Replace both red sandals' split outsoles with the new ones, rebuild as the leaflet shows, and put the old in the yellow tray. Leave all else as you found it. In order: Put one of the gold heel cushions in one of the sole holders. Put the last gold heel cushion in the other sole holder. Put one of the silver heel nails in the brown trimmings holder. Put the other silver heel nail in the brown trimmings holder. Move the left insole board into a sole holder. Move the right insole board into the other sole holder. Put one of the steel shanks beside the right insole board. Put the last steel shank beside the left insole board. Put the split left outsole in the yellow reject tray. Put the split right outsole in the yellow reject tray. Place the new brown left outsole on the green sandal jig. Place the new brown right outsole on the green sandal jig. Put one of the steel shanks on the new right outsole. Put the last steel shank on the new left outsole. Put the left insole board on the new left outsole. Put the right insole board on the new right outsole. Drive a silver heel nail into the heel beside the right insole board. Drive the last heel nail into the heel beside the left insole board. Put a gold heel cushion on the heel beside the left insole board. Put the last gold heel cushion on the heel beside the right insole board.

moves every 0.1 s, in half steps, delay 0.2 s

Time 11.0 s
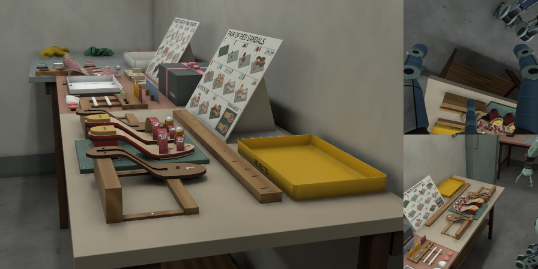C515 R392544435500600500485500599142t500418647i571541647m429541647e343421473

hold
B503500501
B512501503
B525503506
B537505509
B548506512
B555507514
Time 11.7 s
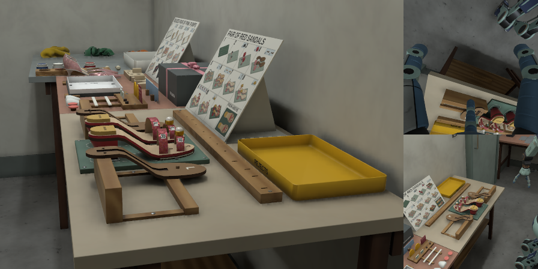C515 R399544437500600500483500599142t500418647i571541647m429541647e348421475

B560508516
B563508516
B564508516
B562508516
B558507515
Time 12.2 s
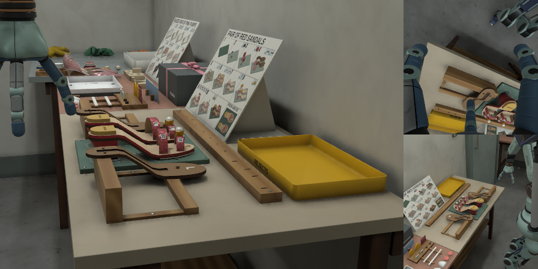C515 R433544452500600500478500598142t500418647i571541647m429541647e378421486

B550506513
B541505511
B532504508
B520502505
hold
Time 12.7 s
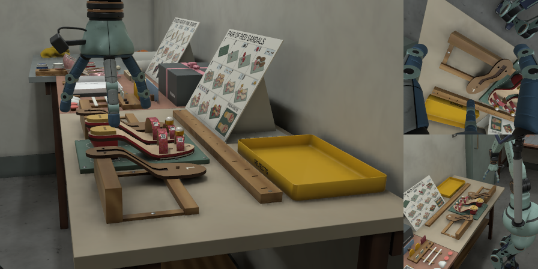C515 R464544467499600500473500596142t500418647i571541647m429541647e410422499

hold
hold
hold
hold
hold
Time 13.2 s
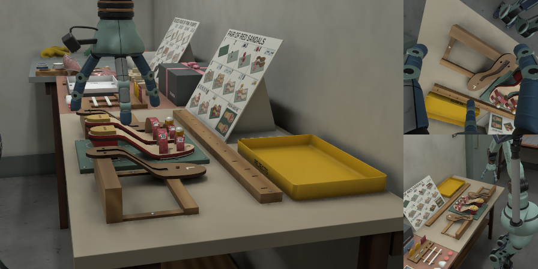C515 R465544468500600500472500596142t500418647i571541647m429541647e411422500

hold
hold
R499502507t500512500i490494500m510494500
R496502516500502500500
R491504527500506500500t500511500i491495500m509495500
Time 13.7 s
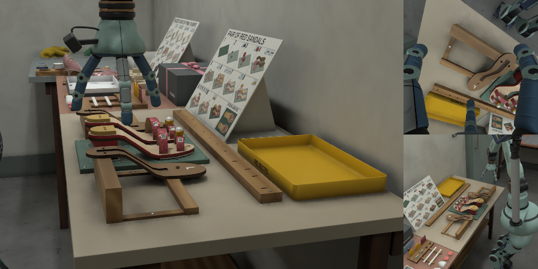C515 R465544469500600500472500596142t500421647i569540647m431540647e411421500

R487506537500508500500t500507499i491495499m509495499
R484508549500508500500t500506500i491495500m509495500
R483510556500510500500t500505500i491495500m509495500
R482510560500510500500t500506500i490494500m510494500
R482510560500510500500t500507500i490494500m510494500
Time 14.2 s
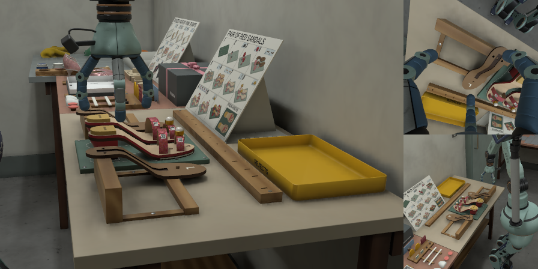C515 R461546480499600500479500598109t500435647i553531647m447531647e409419505

R481512561503512500500t500508500i490494500m510494500
R481510561503512500500t500508500i490494500m510494500
R481510561500510500500t500508500i490494500m510494500
R480510559500510500500t500508500i495497500m505497500
R482510560500510500500t500508500i495498500m505498500
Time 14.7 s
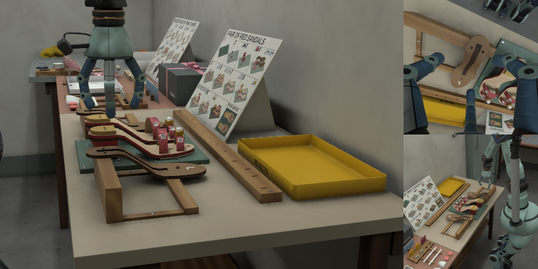C515 R456549496500600500489500599079t500447647i539522647m461522647e405418511

R482510560503510500500t500511500i497498500m503498500
R480512559503512500500t500502500i495497499m505497499
R479512560500512500500t500509498i486492496m514492496
R482510560500510500500t500503499i496498499m504498499
R482510560503510500500t500513498i489494497m511494497
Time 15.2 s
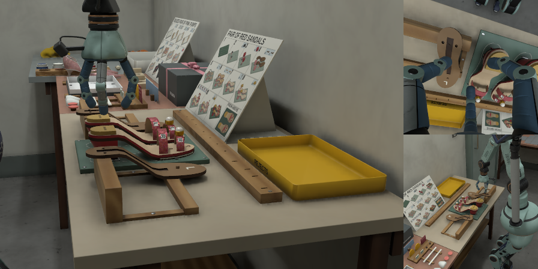C515 R451552512500600499500501600060t500457647i531518646m469518646e403417516

R482510560503510500500t500501501i507504502m493504502
R482510560500510500500
R480510559500510500500
R480510559503510500500
R481510561503512500500
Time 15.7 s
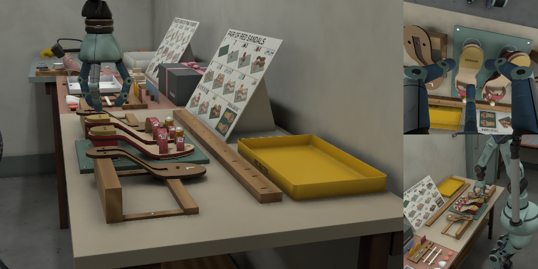C515 R446554527500600499509501600057t500462646i531518646m469518646e403417520

R481510561501512501500
R481510561501510501500
R482510557500510500500
R485510551500508500500
R486508544503508500500
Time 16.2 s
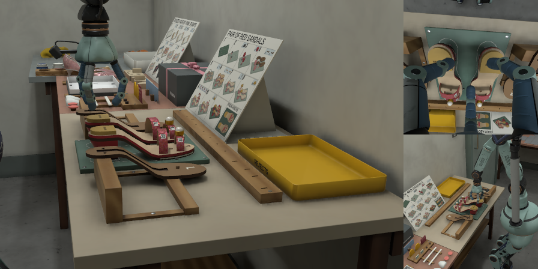C515 R440557544500600499520501598061t500462647i533519647m467519647e404418527

R490506531503506500500
R493504519
R497502509
R500500503
hold
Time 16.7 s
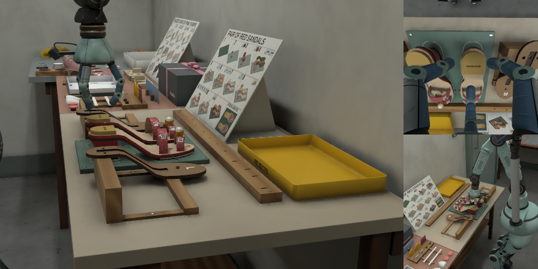C515 R438559552500600500524500597061t500462647i533519647m467519647e404419531

hold
R502518504500502500500
R502536507
R503544506499500501500
R501538501
R500522500
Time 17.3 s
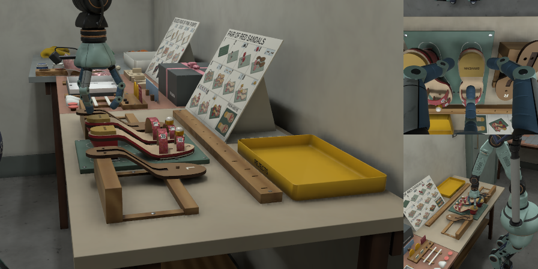C515 R438563553500600500525500597061t500462647i533519647m467519647e408421533

hold
hold
R500500500t500505500i496497500m504497500
hold
Rt500505500i496497500m504497500
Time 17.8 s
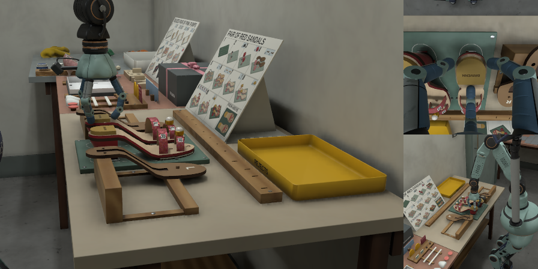C515 R438568553500600499524501597061t500462647i533519647m467519647e413424536

Rt500505500i495498500m505498500
Rt500503499i496498499m504498499
hold
hold
hold
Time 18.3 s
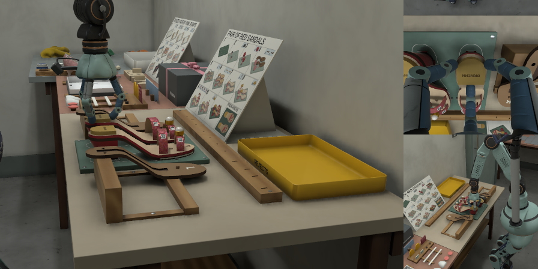C515 R438568553500600499524501597050t500468647i529517647m471516647e413424536

hold
R500504500
R500506500
R500508500
hold
R497504500
R497500500
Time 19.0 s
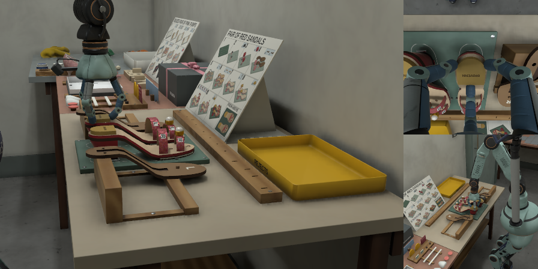C515 R439568553500600500524500597049t500467646i529516646m472516645e413424536

hold
hold
R500490500
R499476504
R497468530500494500500
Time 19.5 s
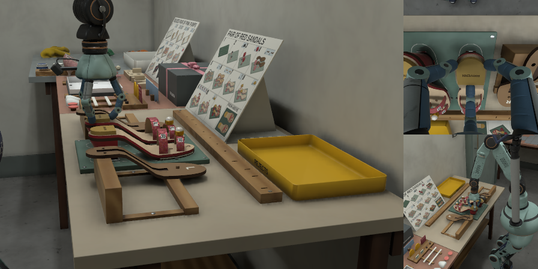C515 R438567553500600499524501597049t500467646i528516646m472516646e412424536

R493468560500488500500
R490480589500482500500
R487494604500480500500
R488500609501480501500
R486500611501478501500
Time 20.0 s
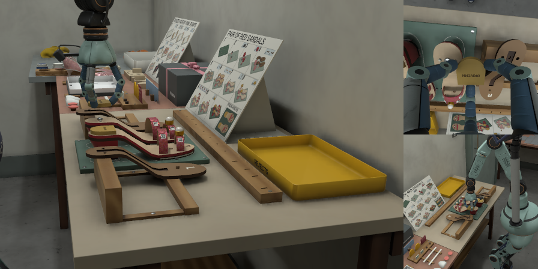C515 R436561571501600499512501599049t500467646i528516646m472516646e407423541

R486500611501478501500
R486502611501478501500
R488502612503478500500
R488502609503478500500
R486508611501478501500
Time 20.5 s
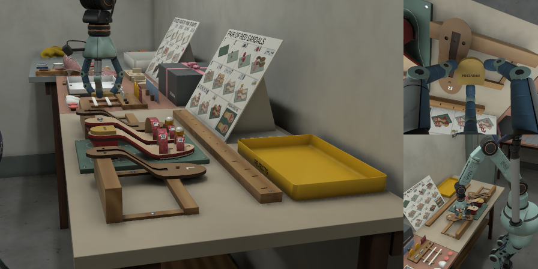C515 R433561601500600499492501600049t500467646i528516646m472516646e407429556

R487522604501480501500
R490548592501482499500
R492572572501486499500
R494584547503492500500
R499580521503496500500i498497499m502499500
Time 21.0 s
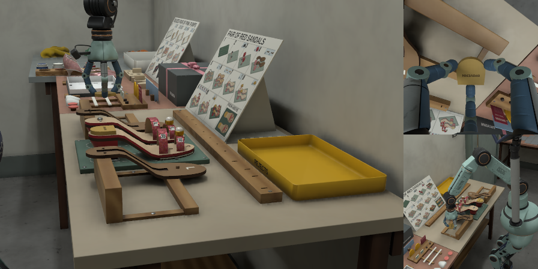C515 R429569625500600499475501597049t500467646i528516646m472516646e407440570

R500560506
R500536500
R501518499
hold
hold
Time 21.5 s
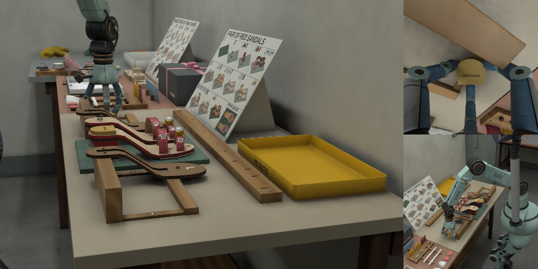C515 R429585630500600500472500596049t500467646i529515646m472516647e410454581

hold
Rt500501500i499500500m501499500
Rt500501500i500500501m501500500
Rt500498500i502501500m498501500
Rt500496500i503502500m496502500
hold
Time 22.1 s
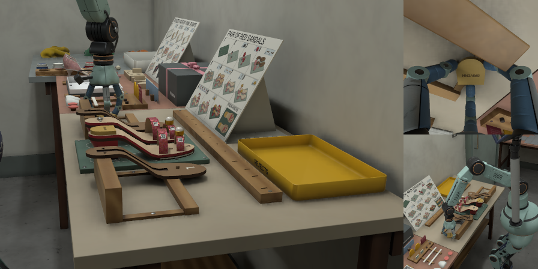C515 R429585630500600500473500596050t500467646i530516647m471516647e410454581

Rm497502500
Rt500499500i501501500
Rt500499500i501501500
Ri501501500
hold
R500490500
R500474500i500501500
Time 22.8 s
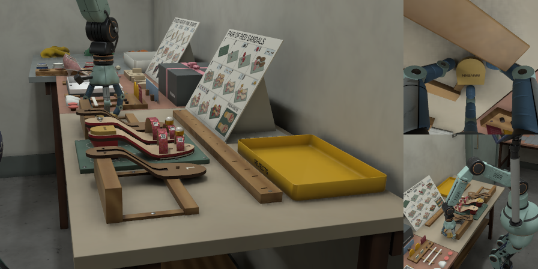C515 R429585630500600500473500596059t500463646i533518647m467519647e410454581

R500450500
R499426499
R500422500
R500440500
R499462501
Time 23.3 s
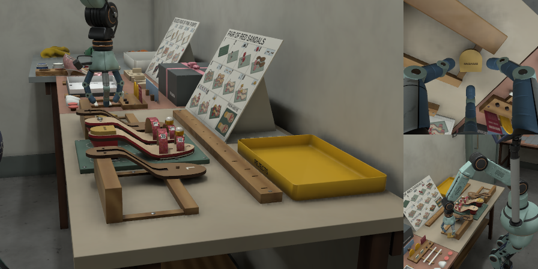C515 R429570630500600500473500596059t500463646i533519647m467519647e407444575

R499484501
hold
hold
R505500480500502500500t500499500i501500500
R509498456500506500500
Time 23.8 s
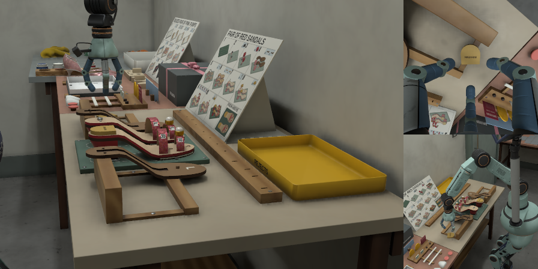C515 R429565630500600500473500596059t500463646i533519647m467519647e406442573

R512496426500510500500
R514496403500514500500
R517494395500516500500
R518494391497516500500
R518494391497516500500
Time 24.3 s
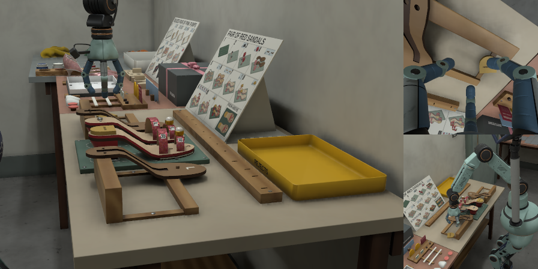C515 R432564610500600501482499598060t500462646i533519647m467519647e408434562

R518494391499516501500
R518494391500516500500
R518496391499516499500
R517496392497514500500
R518494391497514500500
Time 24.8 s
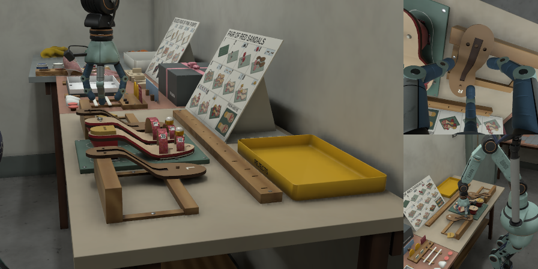C515 R437563583500600501496499600060t500462646i533519647m467519647e409427549

R519494389499516499500
R518494391499516499500
R518494388497516500500
R518494391497516500500
R518496391497516500500
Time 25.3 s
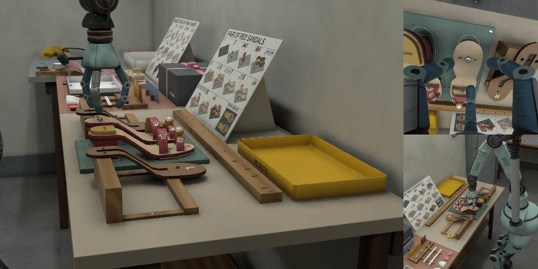C515 R442561550500600500512500599060t500462646i533519647m467519647e409421531

R520496398499514499500
R515496418499512499500
R510496446497508500500
R505498472
R503500491
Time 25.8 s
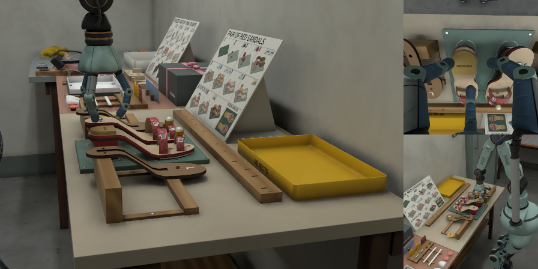C515 R446560527500600500523500597060t500462646i533519647m467519647e409420522

hold
hold
R501516501
R500530503
R500536503
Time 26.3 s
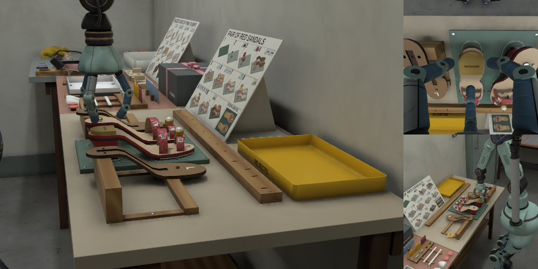C515 R446562525500600499524501597060t500462646i533519647m467519647e410420521

R500532500
R499520499
R500506500
hold
hold
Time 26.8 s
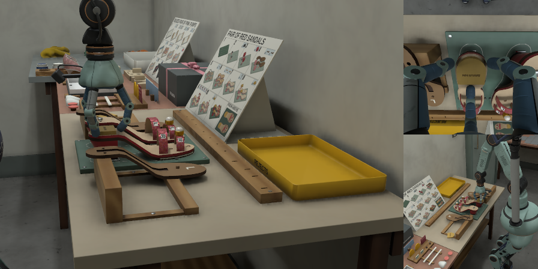C515 R446568525500600499524501597060t500462646i533519647m467519647e417424522

Rt500504500i496498500m505498500
hold
Rt500505500i496498500m505497500
Rt500504500i496498500m504497500
Rt500504500i496498500
Rt500502500i496498499m504497499
hold
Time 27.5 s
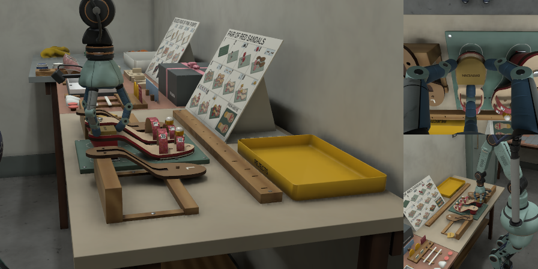C515 R446568525500600499524501597051t500467646i529517647m471517647e416424522

Rt500501499
Ri498498499m504498499
Rt500502499
hold
hold
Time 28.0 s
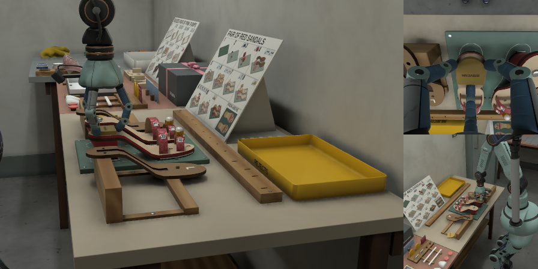C515 R446568525500600499524501597050t500467646i528516646m472516647e416424522

R500504500
R500508500
hold
R499508499
R499506499
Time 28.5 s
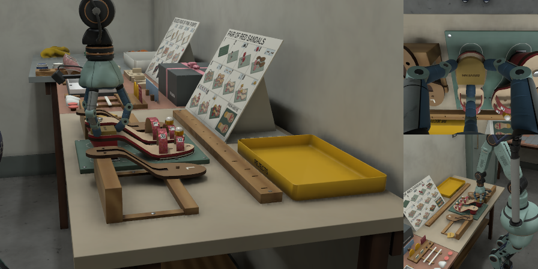C515 R447568525501600499524500597049t500467646i529516646m473516646e417424522

R499502499
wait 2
R500490500
R503480494
R513478468500506500500
R527484440500514500500
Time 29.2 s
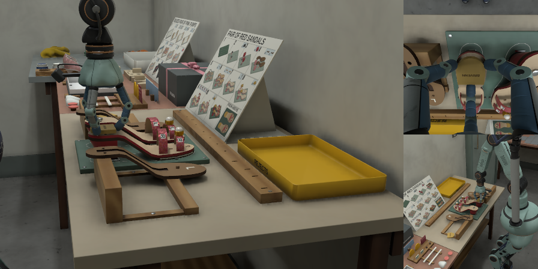C515 R447567525500600499524501597049t500467646i529516646m473516646e416423522

R539492418500518500500
R545498405500520500500m502498500
R545500400499520501500
R545500400497520500500
R544502401499522499500
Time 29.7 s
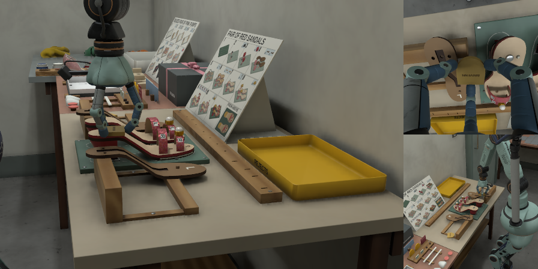C515 R457564503500600500540500592049t500467646i529516646m472516647e418424512

R545502400499522499500
R545500400499520499500
R547500401497520500500
R545506402497522500500
R544516407499522499500
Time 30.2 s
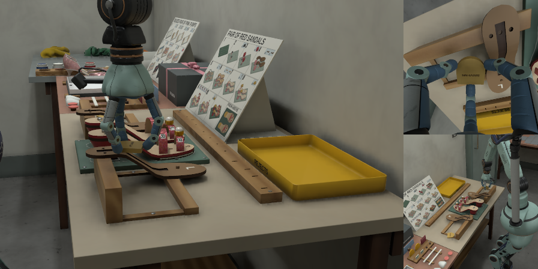C515 R470564476500600500557500582049t500467646i529516646m472516647e425430498

R537540417499518499500
R532562431499514499500
R520576456499510499500
R509576479
R503556494
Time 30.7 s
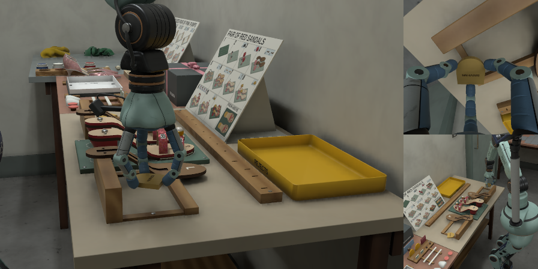C515 R479574457500600500568500573049t500467646i529516646m472516647e433441487

R501536499
R499518501
R499506501500500500500
hold
hold
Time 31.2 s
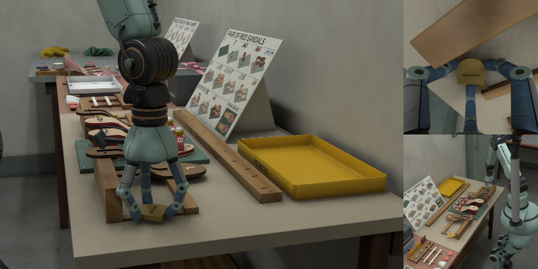C515 R479585455500600499569500572049t500467646i529516646m472516647e439451483

Rt500501500i498499500m502499499
Ri499500500m501500500
Rt500499500i501501500m499501500
Rt500497500i503502500m497502500
Rt500496500i504502500m496502500
Rm496502500
Rm496502500
Rm498501500
hold
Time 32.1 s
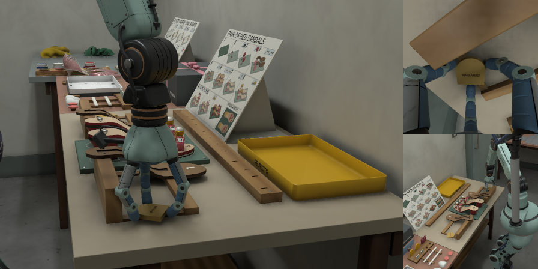C515 R479585455500600499569500572058t500463646i532518646m468518647e439451483

hold
R500496500
R500482500
R500464500
R500438500
R500420500
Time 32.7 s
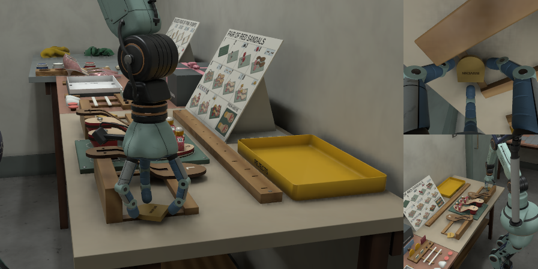C515 R479581455500600499569500572059t500463646i533519646m467519647e437448484

R501428501
R501448501
R501474499
hold
hold
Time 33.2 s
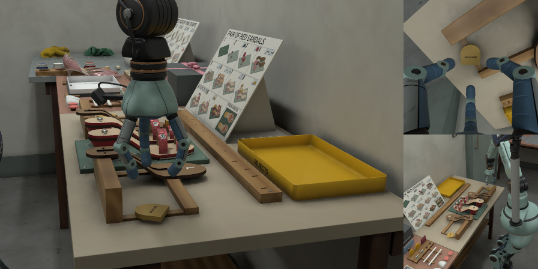C515 R479566455500600499569500572059t500463646i533519646m467519647e430439487

hold
Rt500499500i500501500
Rt500493502i505504502m495503501
Rt500479504i518511504m482510503
Rt500469503i530517502m470518502
Rt500465499i532518498m468519498
Ri523513496m477513496
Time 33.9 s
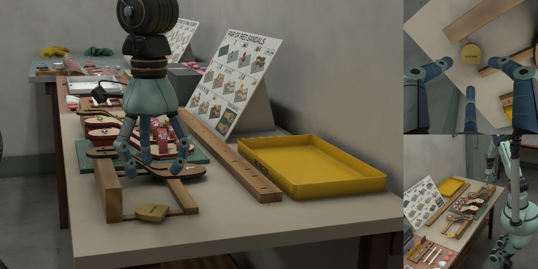C515 R479566455500600499569500572084t500450650i543525650m457524650e431439487

Rt500485497
Rt500494498
hold
R499498501t500505499i495497500m505497500
R499494504t500513500i490494500m511494500
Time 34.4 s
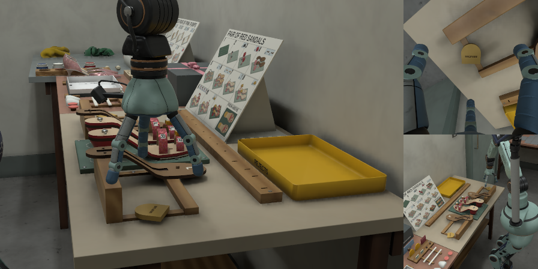C515 R479566455500600499569500572142t500418647i571541647m429540647e431439487

R497492509500498500500i490494500
R492494517500496500500t500510500i491495500m509495500
R487496529500494500500t500506500i491495500m510495500
R483498539500492500500t500505500i491495500m510495500
R479500546500490500500t500505500i491495500m510495500
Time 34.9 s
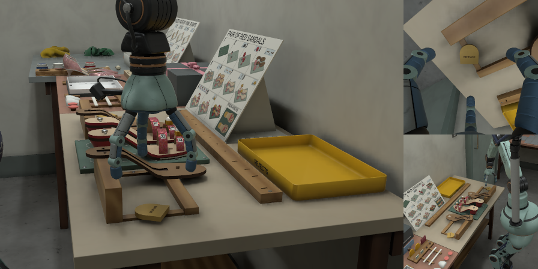C515 R478564458500600499568500574119t500432647i559534647m441534647e429436490

R477500550500490500500t500506500i491495500m509494500
R477500553501490501500t500507500i490494500m510494500
R477498553501488501500t500508500i490494500m510494500
R476498552500488500500t500508500i490494498m510494496
R476500552500488500500t500509499i490494493m510494491
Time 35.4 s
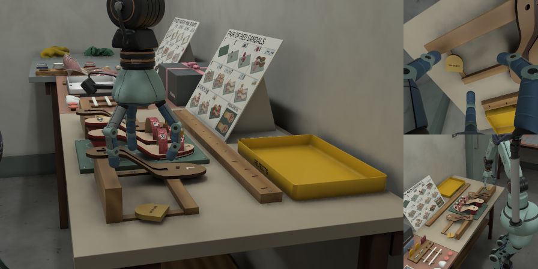C515 R473564470500600499561500579095t500440647i546527647m455526647e427433495

R476500554501488501500t500508499i490494489m511494487
R477500553501490501500t500509499i489494488m510494489
R477500553500490500500t500512493i490494492m510494494
R476498552500488500500t500512491i490495496m509494498
R476498552501488501500t500513487i492495498m511494499
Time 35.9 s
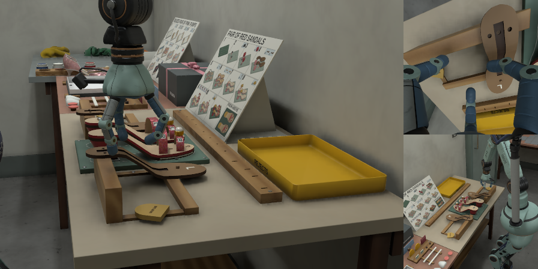C515 R466564484500600499552501585061t500453646i530517637m471517635e423428502

R477500553501490501500t500511491i495497499m505497499
R477500553500490500500t500509495i495497499m505497499
R477498553500488500500t500506499i496498500m502499500
R476500554501488501500t500505500i496498500
R476500552501488501500t500504500
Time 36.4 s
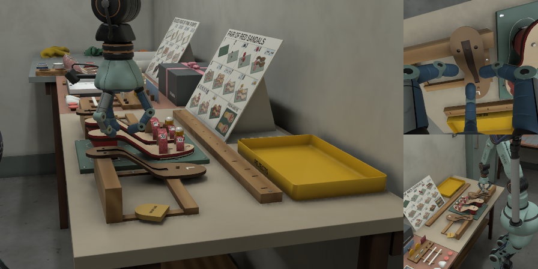C515 R459564499500600499542501591030t500473632i519511632m483510632e418425511

R476498552501490501500t500502500i500499500
R477498553500490500500t500505498i496497497m505497497
R477500553501488499500t500505500i499500500m501500500
R476500552501488501500t500504498i495497497m505497497
R479500549501490501500t500507497i490494494m510495494
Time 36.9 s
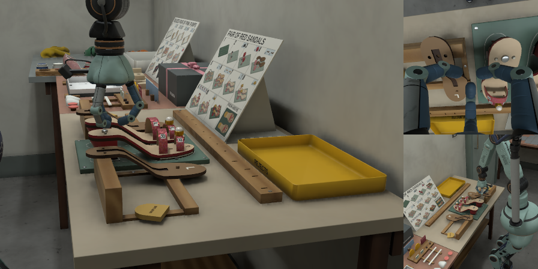C515 R453563514500600499532501595020t500479632i515508631m486508631e415422517

R481502543501492501500t500501501i502501501m498501501
R485504536500492500500i504503503
R491508521
R495510509
R499508501
